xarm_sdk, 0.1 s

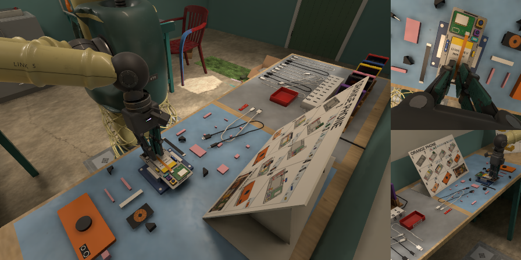R 584 -270 59, 13 0 -99, 0 -100 0, 13. Base. Camera 947 -449 480, -53 52 -67, 70 71 -1
arm.set_servo_cartesian([584.5, -270.4, 58.5, 179.8, -7.4, 0.0])
arm.set_gripper_position(98)
base.move(0.0, 0.0, 0.0)

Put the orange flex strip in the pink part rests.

arm.set_servo_cartesian([584.6, -270.8, 53.2, 179.8, -7.5, 0.1])
base.move(-0.1, 0.0, 0.0)
